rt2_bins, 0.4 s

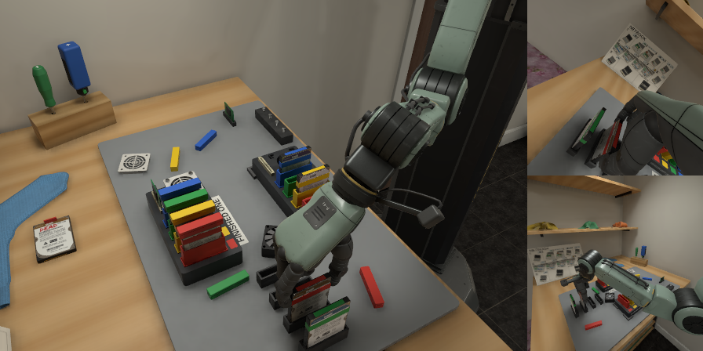R 711 49 99, 0 0 -100, 92 -39 0, 42, tips 20 15 149, 20 98 150, 8 53 85, -13 49 76. Base. Camera 1049 238 649, -58 -48 -65, -64 77 0

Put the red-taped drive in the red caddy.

0 128 128 140 128 128 128 196 128 131 127 128 126 127 128 128 124 128 129 125 128 128 128
